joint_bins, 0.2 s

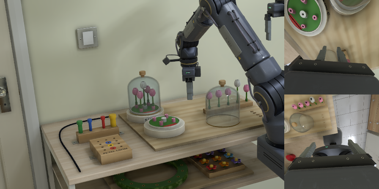R joints 92 -44 99 81 24 93 10, 377 -7 342, 0 0 -100, 0 -100 0, 110. L joints 4 31 -8 88 -18 59 65, 504 321 119, 0 0 -100, 92 -39 0, 35. Torso joints 538. Base. Camera -1097 894 673, 93 -22 -30, -25 -97 -7

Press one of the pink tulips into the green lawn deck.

128 128 128 128 128 128 128 255 114 138 139 115 122 140 113 81 128 128 128 128
